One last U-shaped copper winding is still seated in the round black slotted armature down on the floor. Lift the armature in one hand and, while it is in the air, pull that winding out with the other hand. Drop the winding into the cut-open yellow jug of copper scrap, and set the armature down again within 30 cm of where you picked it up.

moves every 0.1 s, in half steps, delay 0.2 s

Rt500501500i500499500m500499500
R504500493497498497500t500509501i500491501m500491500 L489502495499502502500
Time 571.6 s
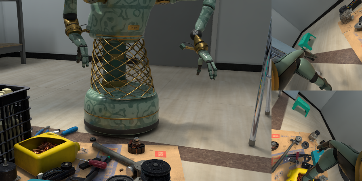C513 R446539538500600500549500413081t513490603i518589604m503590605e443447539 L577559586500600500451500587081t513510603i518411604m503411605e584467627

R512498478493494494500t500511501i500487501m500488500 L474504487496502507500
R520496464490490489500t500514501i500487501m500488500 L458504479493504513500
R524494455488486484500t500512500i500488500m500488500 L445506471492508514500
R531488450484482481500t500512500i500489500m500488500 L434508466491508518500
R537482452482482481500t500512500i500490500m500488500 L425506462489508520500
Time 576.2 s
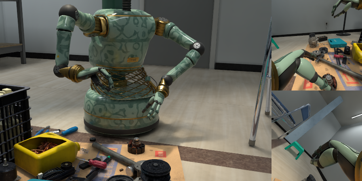C513 R477558503568567471562426473004t513531604i518548605m503548605e435497537 L511599556439577479475507597081t513510603i518411604m503411605e570535607

R499536502e500540500 L502536501e501538498
R500538500e500544500 L499540502e501540498
R500538500e500542500 L499538502e501540498
R499530502e501534502 L500530500e502534499
R499520502e501524502 L502520501e502524499
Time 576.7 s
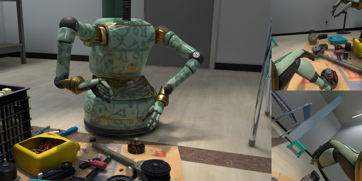C513 R477568503568567471562426474004t513531604i518548605m503548605e435507537 L511609556439577479475507597081t513510603i518411604m503411605e570545607

L500510500
hold
hold
hold
hold
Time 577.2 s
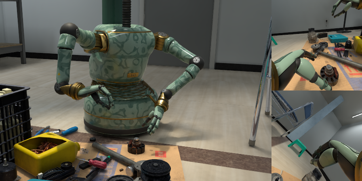C513 R477571503568567471562426474004t513531604i518548605m503548605e435510538 L511613556439577479475507597081t513510603i518411604m503411605e570548607

L493514494
L487530488
L484542483498500499500
L480548480
L476548481
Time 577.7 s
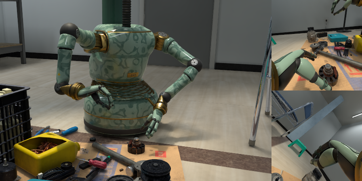C513 R477572503568567471562426473004t513531604i518548605m503548605e435510538 L509618553439576478475507597081t513510603i518411604m503411605e566553605

L473546485
L476540490
L479532493
L485524494
L490514497
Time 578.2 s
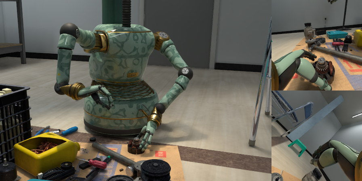C513 R477572503568567471562426473004t513531604i518548605m503548605e435510538 L502630549439576478475508596081t513510603i518411604m503411605e556562604

L496506499
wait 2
Lt500496501i500504501m500504500
Lm500505500
Lt500496501i500506501m500505500
Lt500494500i500505500m500505500
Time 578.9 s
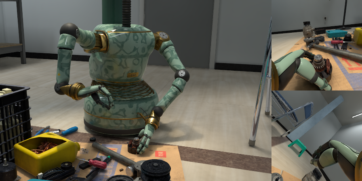C513 R477572503568567471562426473004t513531604i518548605m503548605e435510538 L501632549439576478475508596081t513510604i518412605m503411605e553564604

Lt500494500i500505500m500505500
Lt499500500i500499500m500505500
Lt500502500m500505500
Lt500490501i500506501m500502500
Lt501474500i500517501m500507500
Lt502461497i499525500m500512500
L502498501t502460495i499526499m500515499
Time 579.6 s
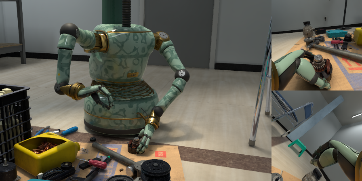C513 R477572503568567471562426473004t513531604i518548605m503548605e435510538 L501632549439577478475508596070t513502605i518419606m503419605e553564604

L504488499499500502500t502460495i499526499
R503500503 L511476497
R515500514 L516460494499502504500
R530502526 L527444492501504504500
R546504539 L542434490502504507500
R558506548 L557434486503506511500
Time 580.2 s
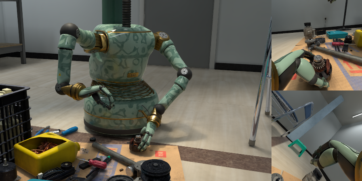C513 R479572505568567470562426473004t513531604i518548605m503548605e436509537 L504626548438575479476507597069t511501605i517420605m503420605e560558603

R566508556500500500500 L567436482503506513500
R571508560 L569438481503506513500
R573508562 L571440479503508511500
R573508562 L573442480505508512500
R573508562501500498500 L571444481505506514500
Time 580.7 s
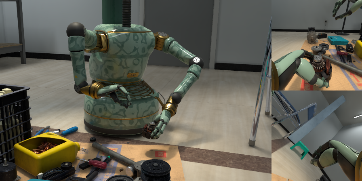C513 R496574518568567470561426473004t513531604i518548605m503548605e445510536 L520609544429569485481501598069t511501605i517420605m503420605e573547610

R573508562 L567446482503506513500
R573508560 L557454486501506511500
R570508557 L547460487502504509500t506461495
R559508550 L532470490
R547506541 L520478495501502504500
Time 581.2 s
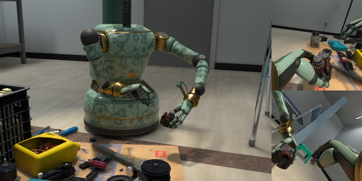C513 R516577535568567470561426473004t513531604i518548605m503548605e459517536 L537596539422562492487496599069t511501605i517420605m503420605e576547615

R534504529 L511488499
R522502520
R510500509
R503498503
hold
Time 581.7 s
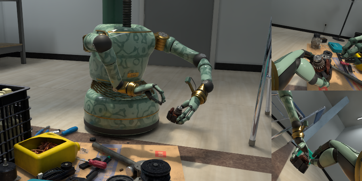C513 R526578544568567470561426473004t513531604i518548605m503548605e467520538 L541592538420560494488495599069t512501605i517420605m503420605e576546614

hold
R509506496499500502500
R522514493498498506500
R529518491497498505500
R531516492497498503500
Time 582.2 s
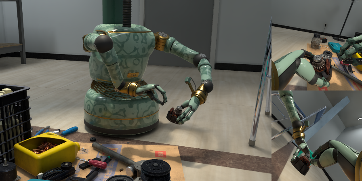C513 R529580543567568470563427473004t513531604i518548605m503548605e468521539 L541592538420560494488494599069t512501605i517420605m503420605e576546614

R529516491
R523516490499500502500
R519512490
R516508494
R512504495
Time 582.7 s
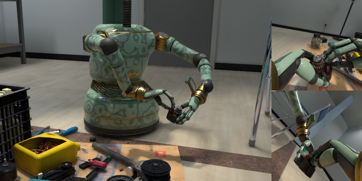C513 R536584540565569470565428475005t513530605i518548605m503548605e472524540 L541592538420560494488494599069t512501605i517420605m503420605e576546614

R509504496
hold
hold
hold
Ri500496501m500495500
Li500528499m502516499
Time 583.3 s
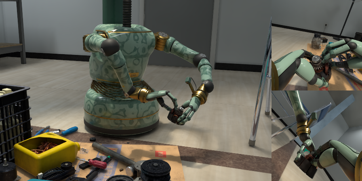C513 R538585539565569470565428475005t513530605i518547605m503548605e473524541 L542592538420560494488494599069t510500605i516419605m502419605e576546614

Rm500497500
Rt500509498i500497498m500500499
Rt501516495i499495497m500498498
Rt502521492i499492495m500496497
R500498500
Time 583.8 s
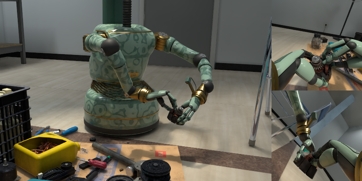C513 R538585539565569470565428475001t513530605i518542605m503544605e473524541 L541592538420560494488494599069t511500605i516419605m502419605e576546614

R498494499t502520492i499489494m501494497
R498490499i499489495
R498486499i500489496
R498484499
R498482501
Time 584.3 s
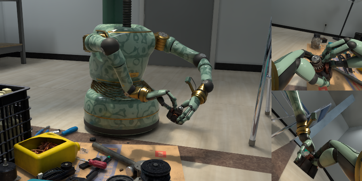C513 R538583539565569470565428475000t512531605i515542605m504544605e473523541 L541592538420559494488494599068t515501605i517419605m503420606e576546614

R498482501
R500480500 Lt498461495m500513498
R500482500m500497499 L498498499
R500482500
R500482500
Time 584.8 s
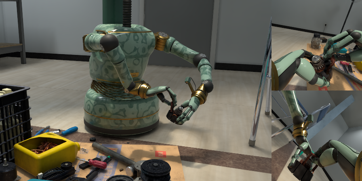C513 R538579539566569470564428475000t511536603i517541605m504541603e472519540 L541592538420560494488494599068t512501605i517420605m503420605e576546614

R501482498
R499478498
R496476499
R496482499
R498490499
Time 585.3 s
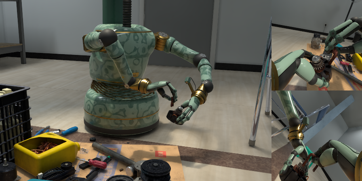C513 R538573539565569470565428475000t511536603i517541605m504541604e471514541 L541592538420560494488494599068t511501605i517420605m503420605e576546614

hold
hold
hold
R486498492502504501500
R470498482504508501500
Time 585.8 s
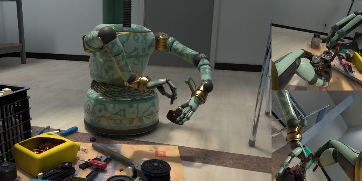C513 R538572539566569470565428475000t511536603i517541605m504541604e470513541 L541592538420560494488494599068t511501605i517420605m503420605e576546614

R454496471506514502500
R443494465508518502500
R431494457509522504500
R420494450511524505500
R416496449513526505500
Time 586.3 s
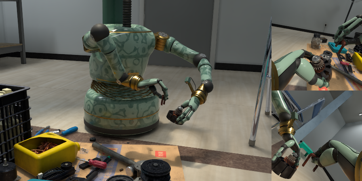C513 R524571530559573465562431462000t511536603i517541605m504541604e460509538 L541592538420560494488495599068t511501605i517420605m503420605e576546614

R413498453513528505500
R412504459513530507500e435486502
R410510464513532507500
R409514468514532508500 Lt505461495i500527499m501515499
R409516470514534508500
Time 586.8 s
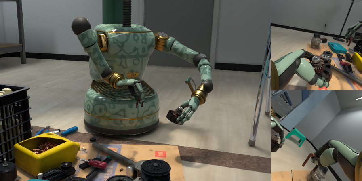C513 R500572518546580461552441439000t511536603i517541605m504541604e443504538 L541592538420560494488494599068t511501605i517420605m503420605e576546614

R408516472514534508500
R408516472514534508500
R408518474514534508500
R406518480514532508500 L498498501
R404520488514532508500 L484506504499498496500
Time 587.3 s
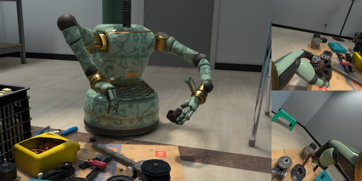C513 R475577511529588462533454418000t511536603i517541605m504541604e430501542 L541592538420560494488494599068t512501605i517420605m503420605e576546614

R404522494513532507500 L471518509498496493500
R404522496513530507500 L457528514496496491500
R402522495513530507500 L444534517496494491500
R402522497513530507500 L435538518497494489500
R403526498513530507500 L429542521495494488500
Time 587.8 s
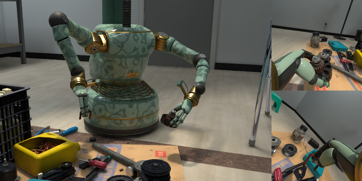C513 R448583509514594468510467406000t511536603i517541605m504541604e421499547 L532599540424565490484497599068t512501605i517420605m503420605e576546614

R409534501513528507500 L427542520495494488500
R412544506513526507500 L429544521495492488500e465502450
R419552510511524507500 L433544520495492486500
R427556510509522506500e471546499 L435542520497494487500
R439550511507518506500 L444534518497496489500
